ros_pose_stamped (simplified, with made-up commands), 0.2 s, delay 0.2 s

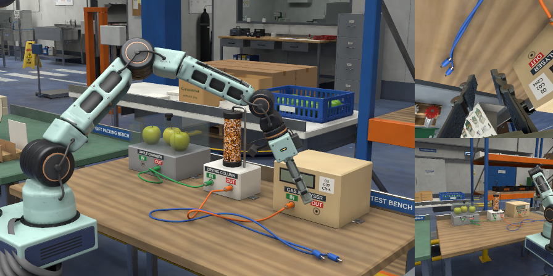R 566 -420 143, 29 -33 -90, 76 65 0, 32. Base. Camera -743 -1244 651, 72 65 -22, 67 -74 0
pose: {position: {x: 0.5656, y: -0.4199, z: 0.1432}, orientation: {x: 0.407, y: 0.886, z: -0.093, w: 0.204}}
gripper: {position: 0.0316}
base: {forward: 0.0000, left: 0.0000, turn_left: 0.000}

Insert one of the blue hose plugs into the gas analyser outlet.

pose: {position: {x: 0.5411, y: -0.4586, z: 0.1363}, orientation: {x: 0.595, y: 0.776, z: -0.130, w: 0.166}}
base: {forward: 0.0000, left: 0.0001, turn_left: 0.000}
